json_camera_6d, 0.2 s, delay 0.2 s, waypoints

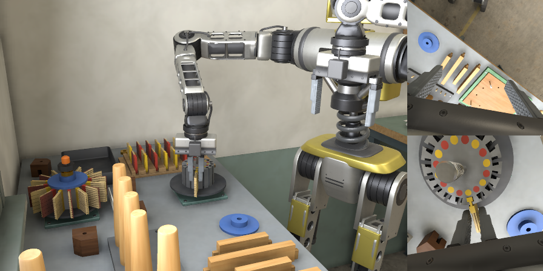R -21 114 1198, 0 95 32, 100 2 -5, 15. L 280 -44 864, 0 95 32, 69 24 -69, 110. Base. Camera 585, 0 -95 -32
{"right": {"position": [-0.021, 0.114, 1.198], "rotation": [0.051, -0.322, 0.945, 0.999, 0.019, -0.048], "gripper": 0.015}, "left": {"position": [0.280, -0.044, 0.864], "rotation": [0.726, -0.223, 0.651, 0.688, 0.236, -0.687], "gripper": 0.110}, "base": [0.000, 0.000, 0.000]}

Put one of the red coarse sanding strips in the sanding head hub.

{"right": {"position": [-0.022, 0.075, 1.188], "rotation": [0.052, -0.321, 0.946, 0.999, 0.019, -0.048], "gripper": 0.015}, "left": {"position": [0.280, -0.044, 0.864], "rotation": [0.726, -0.222, 0.650, 0.687, 0.236, -0.687], "gripper": 0.110}, "base": [0.000, 0.000, 0.000]}
